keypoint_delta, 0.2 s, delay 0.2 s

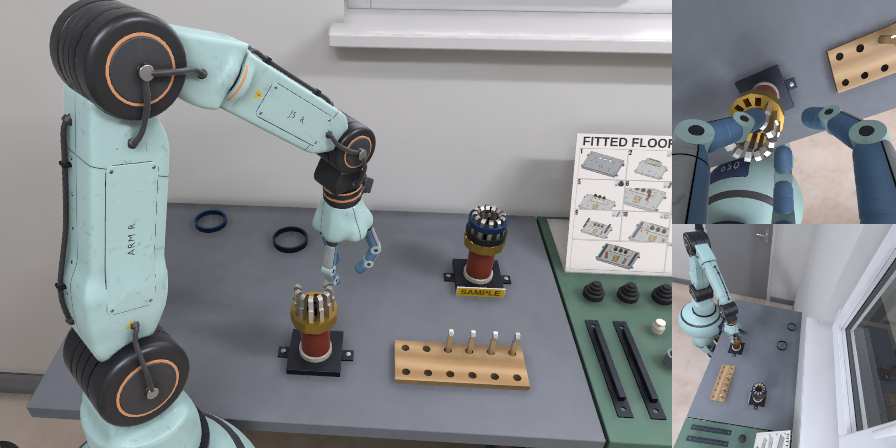R 8 679 747, 1 100 4, 56 3 -83, 37, tips 0 -27 147, 23 13 147, -23 13 147. Base. Camera 1755, 0 62 79, 100 1 0

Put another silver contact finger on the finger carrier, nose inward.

R588545495488501478513499515t500501500i499500500m501500500 B500500500
